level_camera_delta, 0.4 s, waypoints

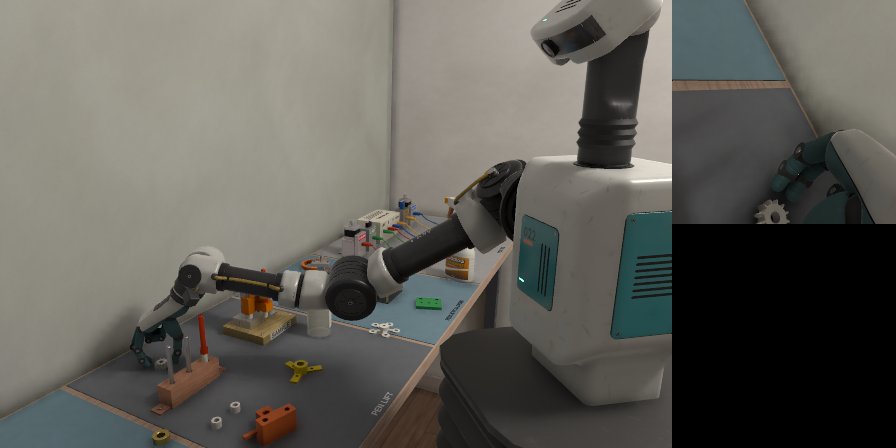R -372 547 946, 0 100 0, -99 0 -16, 39, tips 15 20 125, 24 73 125, 6 74 125, -10 40 66, -22 39 60. Base. Camera 567, 0 26 96, 100 1 0

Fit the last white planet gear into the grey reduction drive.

R501504501500501501501t500500500i500501500r500500498l501500499 B500500500
